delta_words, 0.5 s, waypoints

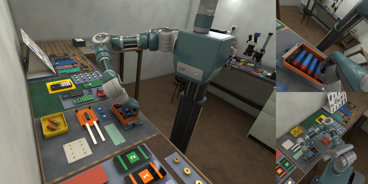R -3 550 660, -3 100 -2, 84 4 54, 4, tips 14 31 124, 16 58 124, 6 44 74, -10 40 66, -22 39 59. Base. Camera 591, 4 52 85, 100 -8 0

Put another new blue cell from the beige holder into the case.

R left 4 up 5 near 1 tipaway 0 close 4t502512498i501494499m500500494r500500495l501500497 B500500500
